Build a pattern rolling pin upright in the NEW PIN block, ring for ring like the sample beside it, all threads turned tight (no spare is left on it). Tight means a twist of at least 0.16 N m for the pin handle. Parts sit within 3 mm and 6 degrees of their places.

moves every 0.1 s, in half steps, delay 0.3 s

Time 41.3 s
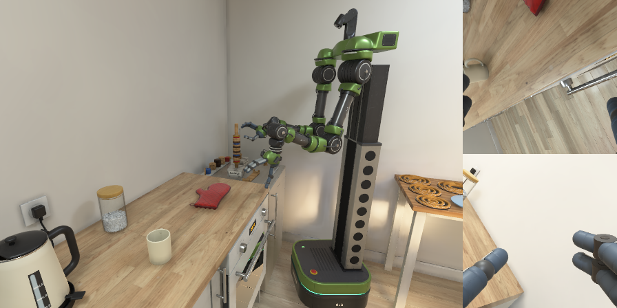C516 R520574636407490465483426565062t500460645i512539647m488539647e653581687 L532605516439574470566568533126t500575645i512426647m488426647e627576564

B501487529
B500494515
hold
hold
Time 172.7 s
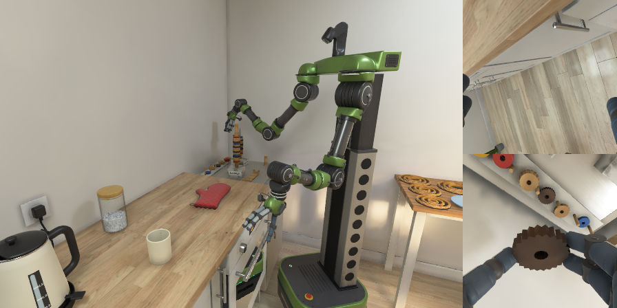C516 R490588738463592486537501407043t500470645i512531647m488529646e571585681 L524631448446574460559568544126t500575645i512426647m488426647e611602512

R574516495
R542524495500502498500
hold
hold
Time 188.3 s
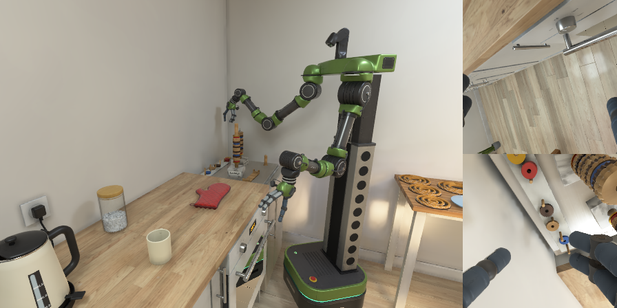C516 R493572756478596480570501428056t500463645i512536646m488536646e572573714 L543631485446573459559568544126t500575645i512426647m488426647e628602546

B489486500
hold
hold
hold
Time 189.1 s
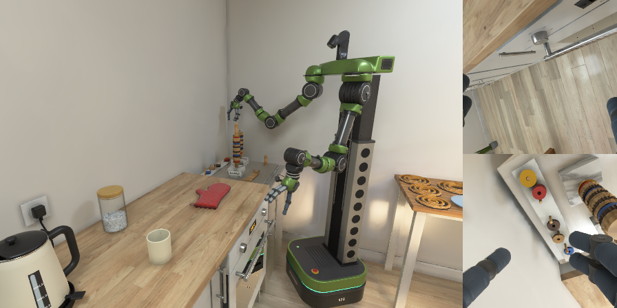C516 R500572769479596481570501429056t500463645i512536646m488536646e581573732 L550632499446574460559567544126t500575645i512426647m488426647e637602564

hold
hold
hold
hold
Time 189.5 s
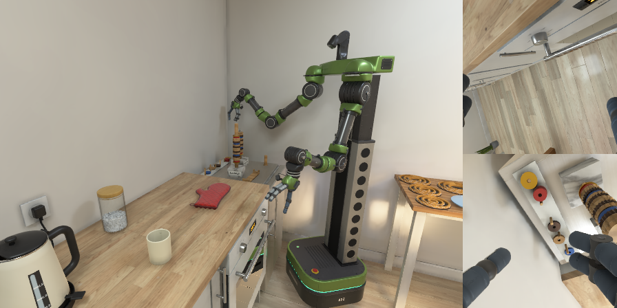C516 R501572771478596480570501428056t500463645i512536646m488536646e581573732 L551631501446574460559568544126t500575645i512426647m488426647e637602565

hold
R499522496
R494548493498500502500
R487582484496498503500
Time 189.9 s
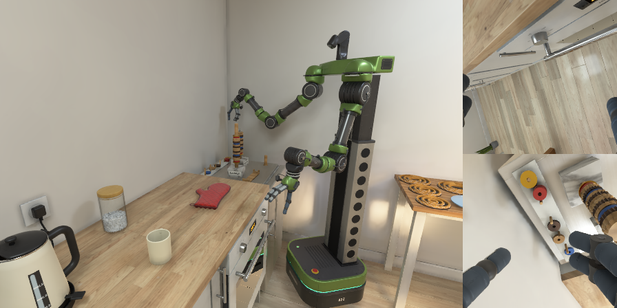C516 R501572770479596480570501428056t500463645i512536646m488536646e581573732 L551631500446574460559568544126t500575645i512426647m488426647e637602565

R484602481495498505500
R481618479
R481622479495500505500
R481624479495500505500
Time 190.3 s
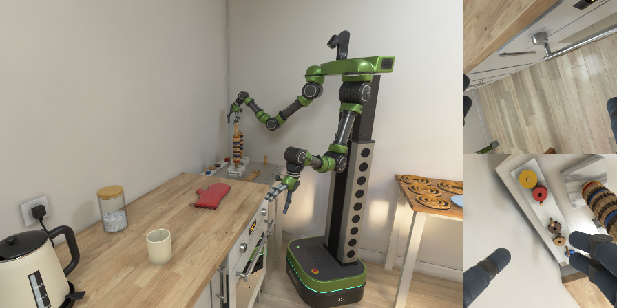C516 R499581769478595479570501429056t500463645i512536646m488536646e583576730 L551631500446574460559568544126t500575645i512426647m488426647e637602565

R481624479495500505500
R481624479497498505500
R482624481497498505500
R481624479497498505500
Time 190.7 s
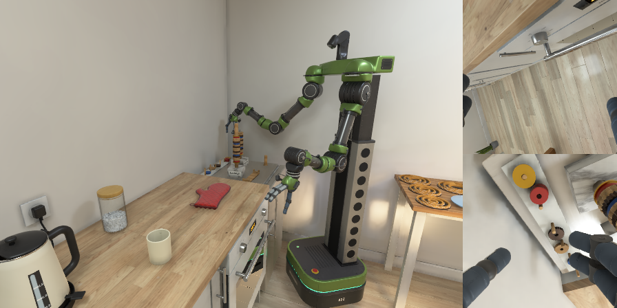C516 R496601766476594476571500429056t500463645i512536646m488536646e588583725 L551631500446574460559568544126t500575645i512426647m488426647e637602565

R481622479495500505500
R483622479497500505500
R483616479497500505500
R486596480497500505500
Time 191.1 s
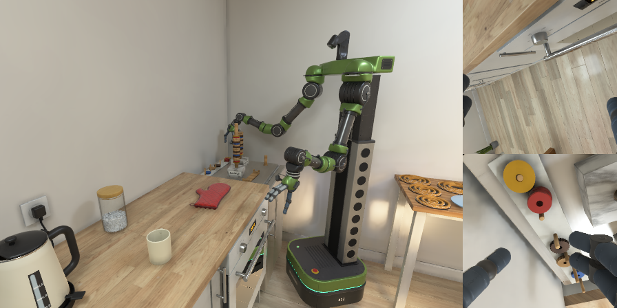C516 R492622762474593473571500430056t500463645i512536646m488536646e592587722 L551631500446574460559568544126t500575645i512426647m488426647e637602565

R489570486
R496540491
hold
hold
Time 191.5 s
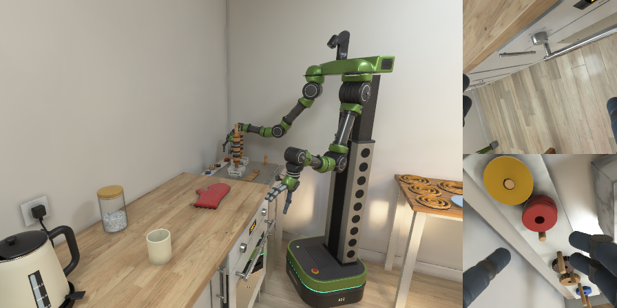C516 R489641759472592471572500430056t500463645i512536646m488536646e592588720 L551631500446574460559568544126t500575645i512426647m488426647e637602565

R502498500
hold
hold
R502512500
R502526500
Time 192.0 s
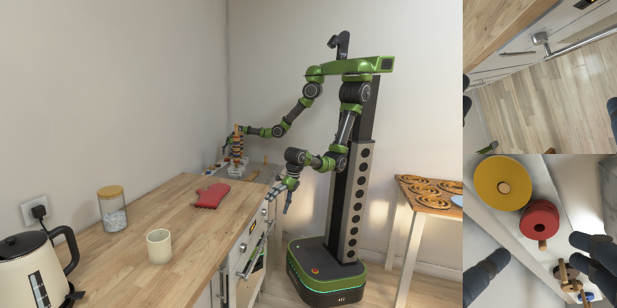C516 R488645758472591471571500430056t500463645i512536646m488536646e592588720 L551631500446574460559568544126t500575645i512426647m488426647e637602565

R502538498
R502540498
R502538498
R502534498
R502522500
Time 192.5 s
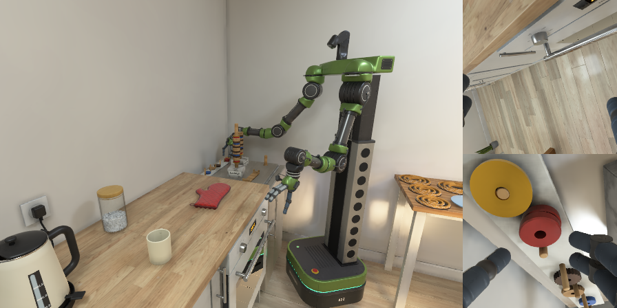C516 R488649758472591471571500430056t500463645i512536646m488536646e592588720 L551631500446574460559568544126t500575645i512426647m488426647e637602565

hold
hold
Rt500504500i500496500m500496500
Rt500512500i500488500m500488500
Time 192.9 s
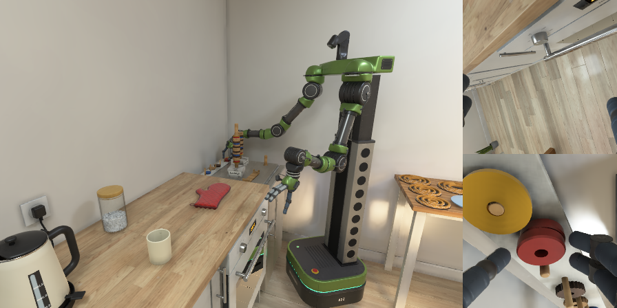C516 R488655758472591471571500430056t500463645i512536646m488536646e591587721 L551631500446574460559568544126t500575645i512426647m488426647e637602565

R502500500t500512500i500488500m500488500
Rt500505500i500496500m500496500
Rt500503499i500498499m500498499
Rt500507498i500495499m500496499
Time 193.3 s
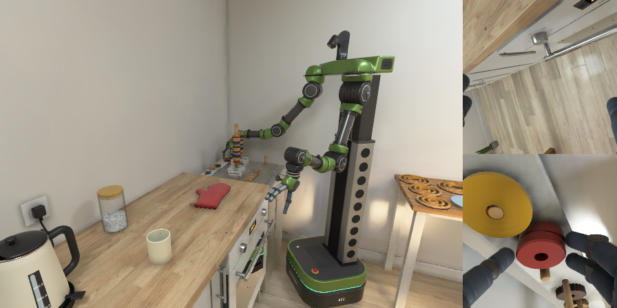C516 R488655758472591471571500430043t500469646i512530647m488530647e591587721 L551631500446574460559568544126t500575645i512426647m488426647e637602565

Rt500510497i500493498m500493498
hold
Ri500491498m500492498
Rt500509498
R502494498
R502470498
R504442497
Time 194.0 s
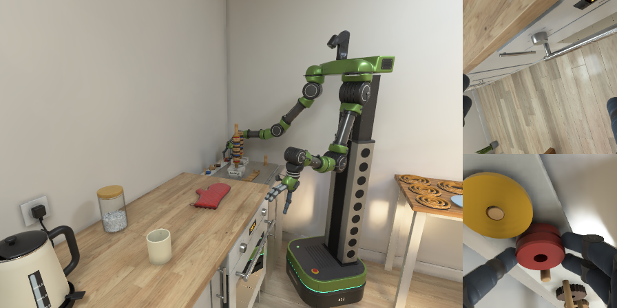C516 R488656758472591471571500430039t500472645i512528646m488528646e590587721 L551631500446574460559568544126t500575645i512426647m488426647e637602565

R508406498
R514382497
R520364496
R527360494
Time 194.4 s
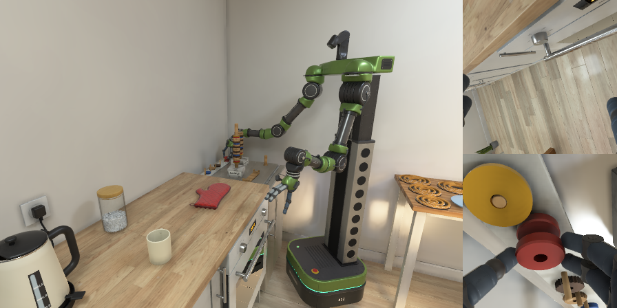C516 R488652758471591471571500430039t500472645i512528646m488528646e591588720 L551631500446574460559568544126t500575645i512426647m488426647e637602565

R531360494
R533360493500498498500
R535362493
R537362490502498498500
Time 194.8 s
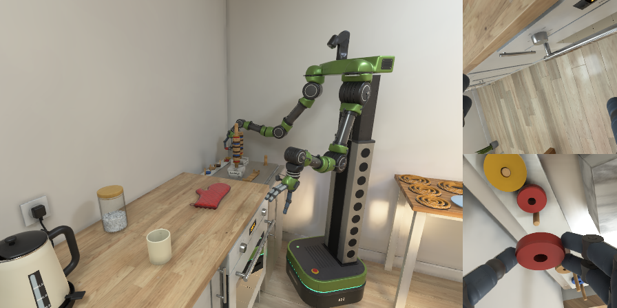C516 R491629757471591471571501430039t500472645i512528646m488528646e594590719 L551631500446574460559568544126t500575645i512426647m488426647e637602565

R542364487
R547366480
R557372470
R563380457500500498500
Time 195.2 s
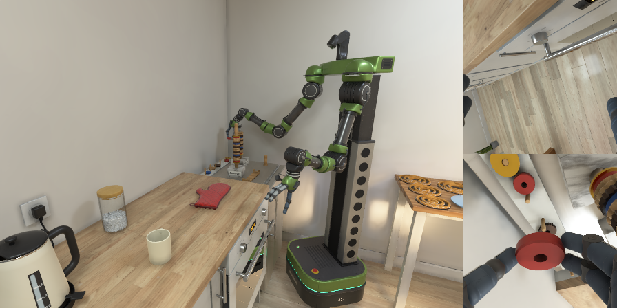C516 R497606756472592472572501430039t500472645i512528646m488528646e594589720 L551631500446574460559568544126t500575645i512426647m488426647e637602565

R567398439
R568418425
R560452424
R546480433
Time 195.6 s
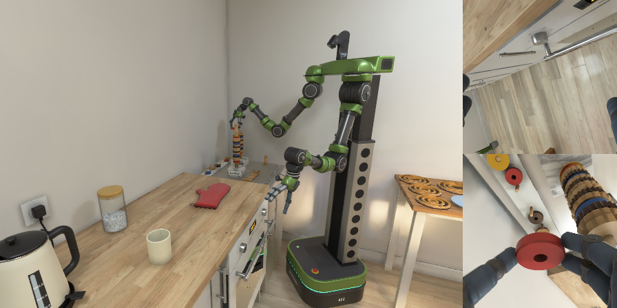C516 R506585751472592472571501430039t500472645i512528646m488528646e592588721 L551631500446574460559568544126t500575645i512426647m488426647e637602565

R526498456500500498500
hold
hold
hold
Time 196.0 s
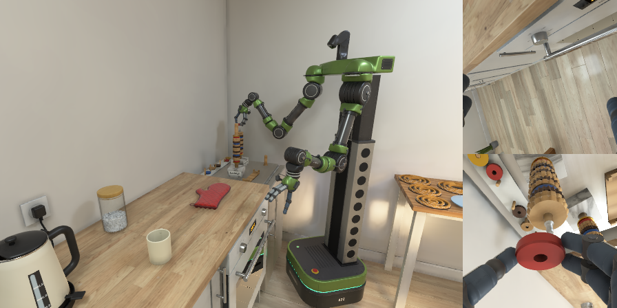C516 R514577740472592473571501430039t500472645i512528646m488528646e594590717 L551631500446574460559568544126t500575645i512426647m488426647e637602565

hold
hold
R506514501498500500500
R507530503496500501500
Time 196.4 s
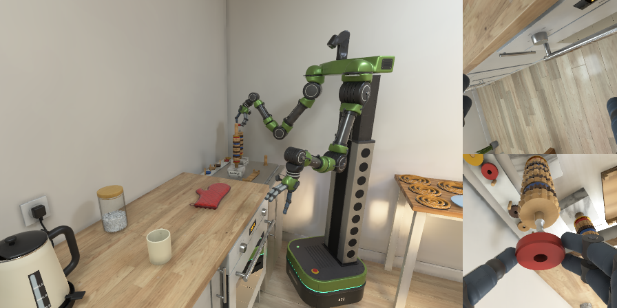C516 R515578738473592473571500430039t500472645i512528646m488528646e594591715 L551631500446574460559568544126t500575645i512426647m488426647e637602565

R507540503
R504538501
R504534499
R504532499
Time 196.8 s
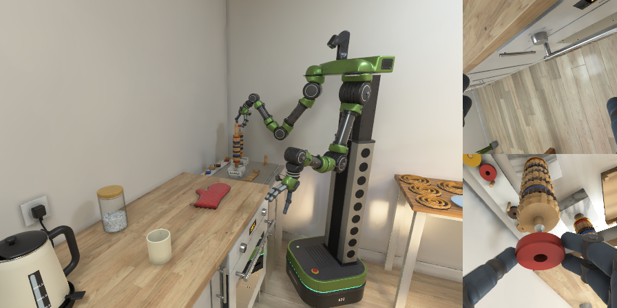C516 R516580738473592471571499430039t500472645i512528646m488528646e596592715 L551631500446574460559568544126t500575645i512426647m488426647e637602565

R504530499
R502528500t500507499i500494499m500494499
R502520500t500502500i500498500m500498500
Rt500499500i500501500m500501500
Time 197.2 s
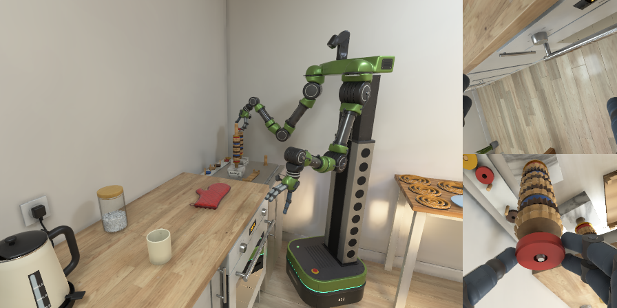C516 R516586738473592471571499430039t500472645i512528646m488528646e599594714 L551631500446574460559568544126t500575645i512426647m488426647e637602565

Rt500498500i500502500m500502500
Rt500497500i500503500m500503500
Ri500503500m500503500
hold
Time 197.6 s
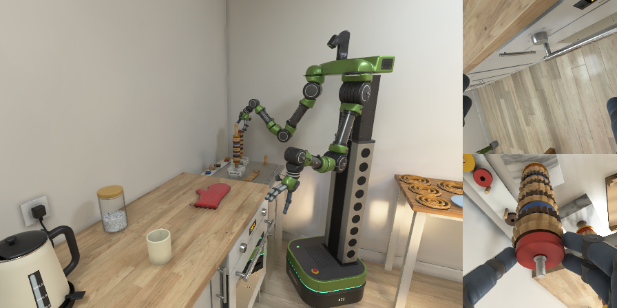C516 R516590738473592471571499430041t500471645i512529647m488529647e602596713 L551631500446574460559568544126t500575645i512426647m488426647e637602565

Rt500498500i500501500
hold
Rm500501500
Rt500499500
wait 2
R518492517t500493500i500507500m500507500
R534492536
R546514556502498500500
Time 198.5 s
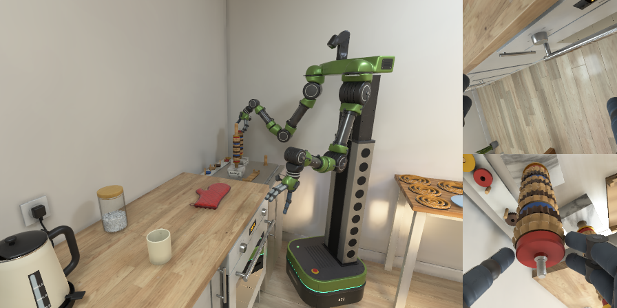C516 R516590738473592471571499430048t500467645i512532647m488532646e602596712 L551631500446574460559568544126t500575645i512426647m488426647e637602565

R546546566504498497500
R526578568507498494500
R501598565509498492500
R473604559509498492500
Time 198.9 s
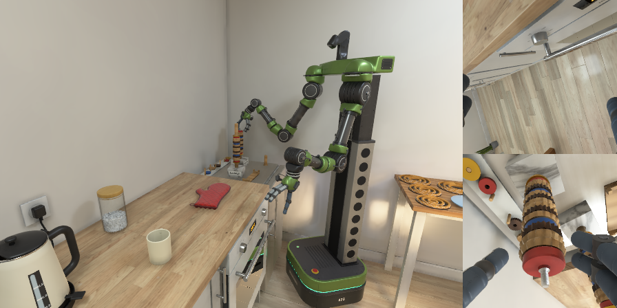C516 R521591744473592471572499430061t500461645i512538647m488538646e603596714 L551631500446574460559568544126t500575645i512426647m488426647e637602565

R456606554509498492500
R442604547509498494500
R435602542509496494500
R430600535509496494500
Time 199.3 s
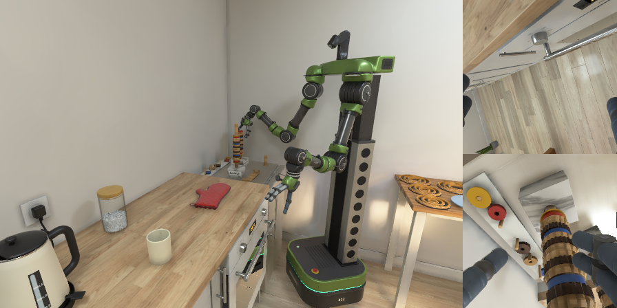C516 R521607755478594475573499431061t500460645i512539647m488539646e608598715 L551631500446574460559568544126t500575645i512426647m488426647e637602565

R427600531509498494500
R426600529509498496500
R426600529511498496500
R431598531509498496500
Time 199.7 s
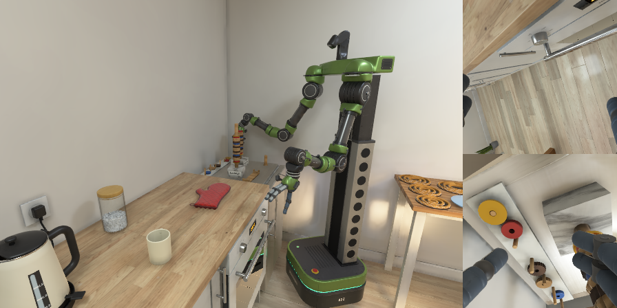C516 R510624762482596478574498433062t500460645i512539647m488539646e603595717 L551631500446574460559568544126t500575645i512426647m488426647e637602565

R435594534509498496500
R447578531
R461558526506500499500
R479532515
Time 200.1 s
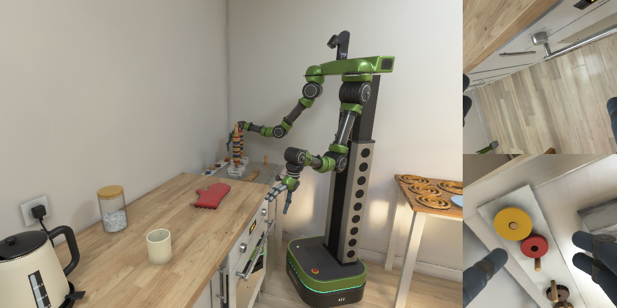C516 R498641767486598483575499434062t500460645i512539647m488539646e594589720 L551631500446574460559568544126t500575645i512426647m488426647e637602565

R491512506
hold
hold
hold
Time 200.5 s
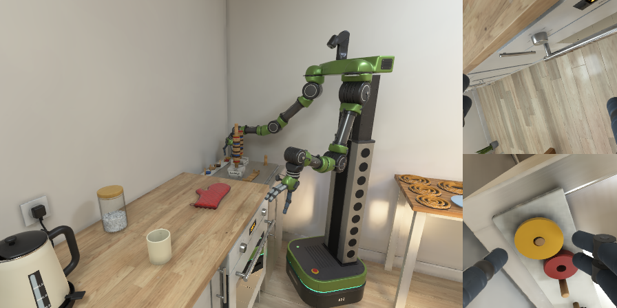C516 R491651772488598485575500434062t500460645i512539647m488539646e585581725 L551631500446574460559568544126t500575645i512426647m488426647e637602565

hold
hold
R502510500
R504520499
R504528499
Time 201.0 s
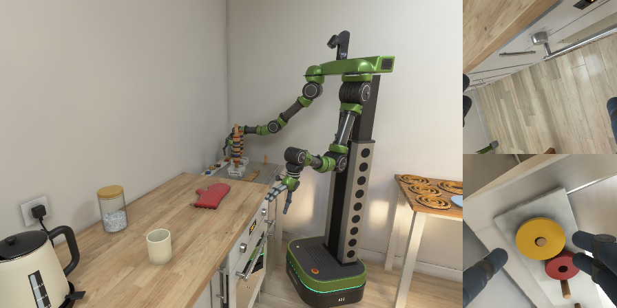C516 R491652772487598486575500434062t500460645i512539647m488539646e585581725 L551631500446574460559568544126t500575645i512426647m488426647e637602565

R502526500
hold
R502508498
hold
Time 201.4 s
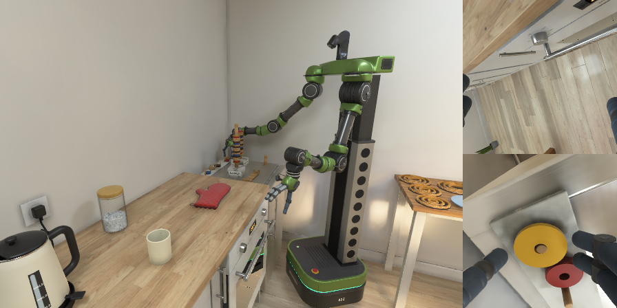C516 R491655772487598485575500434062t500460645i512539647m488539646e584580726 L551631500446574460559568544126t500575645i512426647m488426647e637602565

Rt500504500i500496500m500496500
Rt500512500i500488500m500488500
Rt500512500m500488500
Rt500504500i500497500m500497500
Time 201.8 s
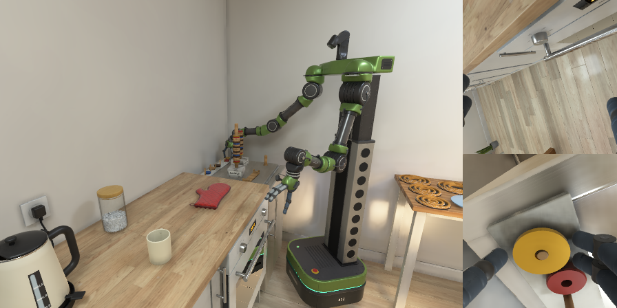C516 R491657772487598486575500434061t500460645i512539647m488539646e584579726 L551631500446574460559568544126t500575645i512426647m488426647e637602565

Rt500502499i500499499m500499499
Rt500505498i500496499m500497499
Rt500508498i500494499m500495499
Rt500507499
Rt500508499i500492499m500493499
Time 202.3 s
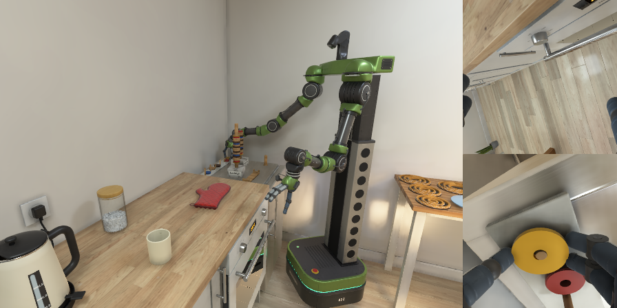C516 R491657772487598486575500434047t500468645i512533646m488532646e583579726 L551631500446574460559568544126t500575645i512426647m488426647e637602565

R502498500
hold
hold
R502494500
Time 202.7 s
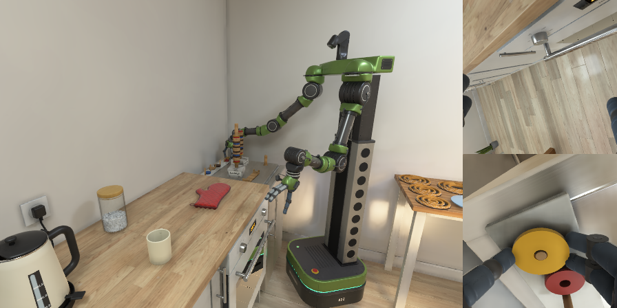C516 R491657772487598486575500434046t500469645i512532646m488531646e583579726 L551631500446574460559568544126t500575645i512426647m488426647e637602565

R502474500
R504448499
R504412497
R507386493
R511368483
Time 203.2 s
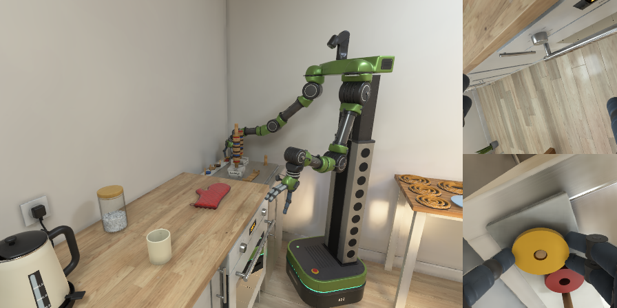C516 R491656772487598485575500434045t500469645i512532646m488531646e584579726 L551631500446574460559568544126t500575645i512426647m488426647e637602565

R517364474
R520362469500502500500
R522362469
R524362468500502498500
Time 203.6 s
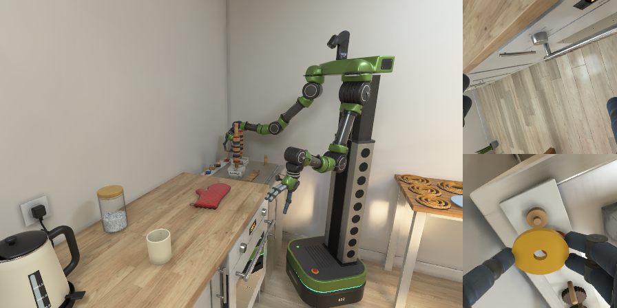C516 R492637770487598486575501434045t500469645i512532646m488531646e587583724 L551631500446574460559568544126t500575645i512426647m488426647e637602565

R526364468500502498500
R528364466
R529366463
R536368456500502500500
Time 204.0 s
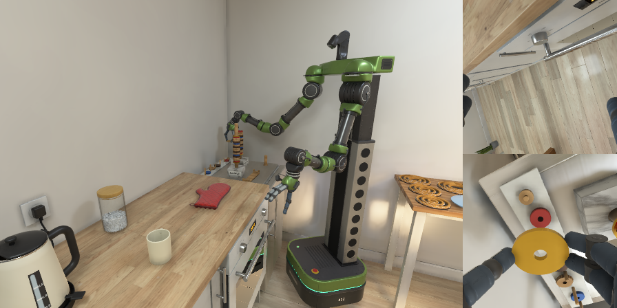C516 R495615765487598486574501433045t500469645i512532646m488531646e588585721 L551631500446574460559568544126t500575645i512426647m488426647e637602565

R541374451
R551384439500504498500
R558400427
R566434413
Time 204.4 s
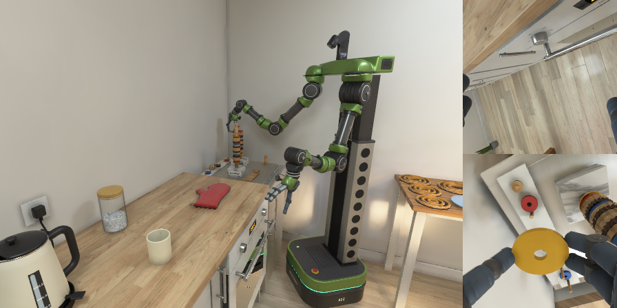C516 R499595760486598487574501432045t500469645i512532646m488531646e586584721 L551631500446574460559568544126t500575645i512426647m488426647e637602565

R567472409
R557508421498502498500
R539526443
R522526467
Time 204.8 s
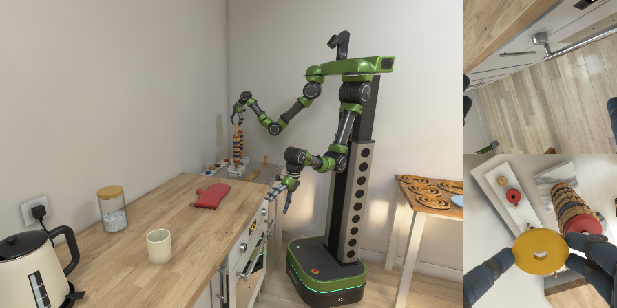C516 R509578747486598487572501431045t500469645i512532646m488531646e585584718 L551631500446574460559568544126t500575645i512426647m488426647e637602565

R509516486500500500500
hold
hold
hold
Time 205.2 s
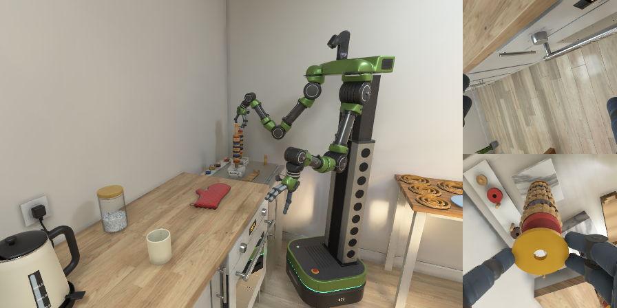C516 R516581737487598487572500430045t500469645i512532646m488531646e590589712 L551631500446574460559568544126t500575645i512426647m488426647e637602565

hold
R504506499500500498500
R504516499
R502524500
R502524500
R502524500
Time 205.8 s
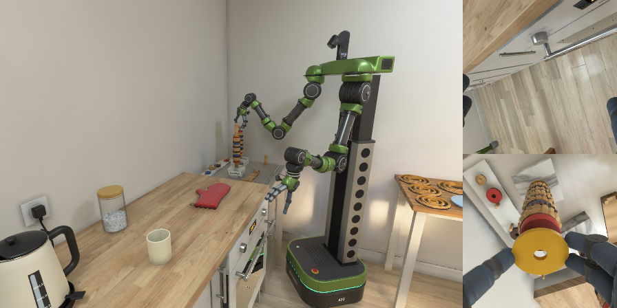C516 R516582737486598487572500430045t500469645i512532646m488531646e591590711 L551631500446574460559568544126t500575645i512426647m488426647e637602565

R504522499t500506499i500495499m500495499
Rt500502500i500498500m500498500
R504508499t500499500i500501500m500501500
Rt500498500i500502500m500502500
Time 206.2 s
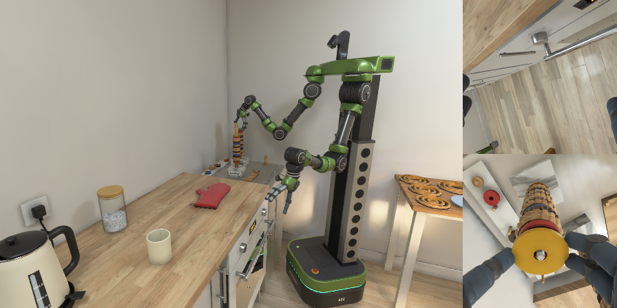C516 R516586737487598487572500430045t500469645i512532646m488531646e593592711 L551631500446574460559568544126t500575645i512426647m488426647e637602565

Rt500497500i500503500m500504500
Rt500497500i500503500
Rt500497500
hold
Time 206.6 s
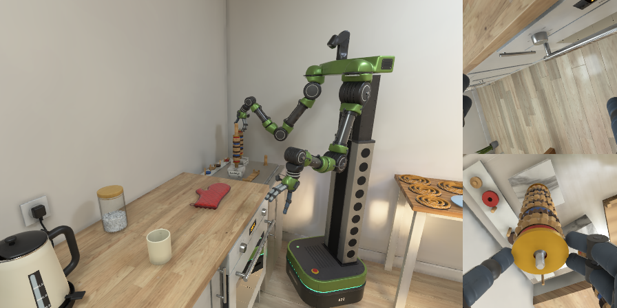C516 R516588737487598487572500430048t500467645i512533647m488532647e594593710 L551631500446574460559568544126t500575645i512426647m488426647e637602565

Rm500501500
Rt500499500
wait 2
R518494517t500496500i500503500m500504500
R535492534t500504500i500496500m500496500
R563496548500502500500i500495500m500495500
R584506550500506500500t500505500i500495500m500495500
R601522543502512498500t500501500i500499500m500499500
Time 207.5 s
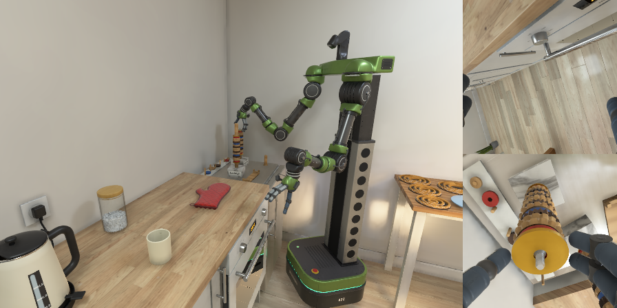C516 R516588738487598487572500430056t500463645i512536647m488536646e595593710 L551631500446574460559568544126t500575645i512426647m488426647e637602565

R610538530502516498500t500504500i500497500m500497500
R612548520504518497500t500502500i500498500m500498500
R613552515504518497500t500503500i500497500m500497500
R611552516503520495500t500501500i500499500m500499500
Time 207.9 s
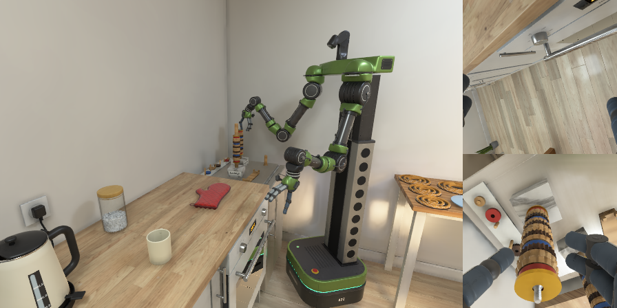C516 R528589746487598487570500428049t500467645i512532647m488532647e602596713 L551631500446574460559568544126t500575645i512426647m488426647e637602565

R607550515501518496500
R590542512501516496500
R569532508502512498500
R540518506
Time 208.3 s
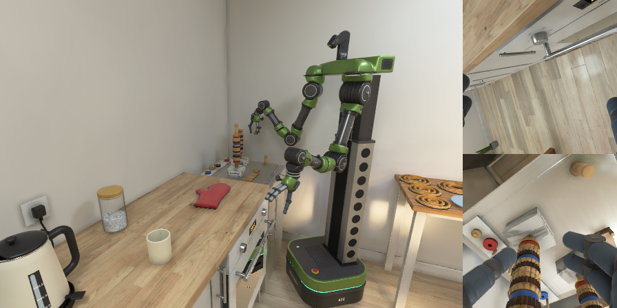C516 R544596749487599490563500422044t500469645i512530647m488530647e617603708 L551631500446574460559568544126t500575645i512426647m488426647e637602565

hold
hold
hold
hold
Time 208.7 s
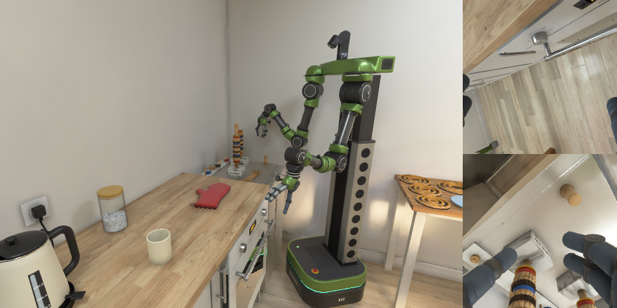C516 R559604751488599492555500417044t500469645i512530647m488530647e628606702 L551631500446574460559568544126t500575645i512426647m488426647e637602565

hold
hold
R502498502
hold
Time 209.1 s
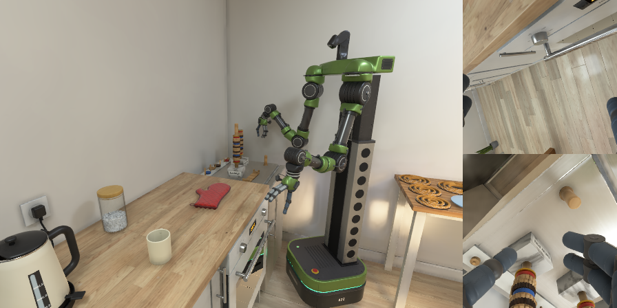C516 R560604751488599492555500416044t500469645i512530647m488530647e628606702 L551631500446574460559568544126t500575645i512426647m488426647e637602565

hold
R502496502 L502494500
R502486500e498486500 L502484500e498486498
R502468500e500468500 L502468500e498468498
R502450500e498452500 L502450500e498452500
R504436501e495444505 L502436502e498444498
R504436501e493444506 L502434502e498444498
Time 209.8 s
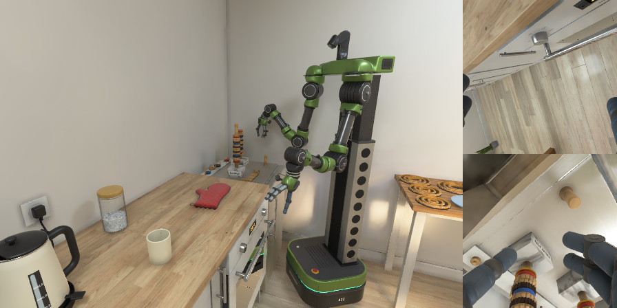C516 R560603751488599492555500416044t500469645i512530647m488530647e628605702 L551631500446574460559568544126t500575645i512426647m488426647e637601565

R502440500e495446503 L502440502e498446498
R502446500e498448500 L502446500e498446498
R502446500e498446500 L502446500e498446498
R502446500e498446500 L502446500e498446498
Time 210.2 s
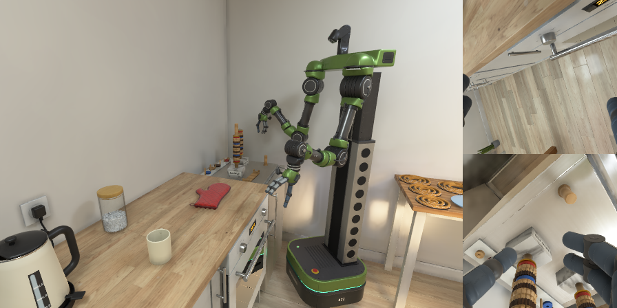C516 R560594751488599492555500416044t500469645i512530647m488530647e627597703 L551621500446574460559568544126t500575645i512426647m488426647e637593564

R502448500e500446500 L502446500e500446500
R502446500e500446500 L502446500e500446500
R502450502e504446497 L502450502e500446500
R502462502e507452494 L502462502e502450502
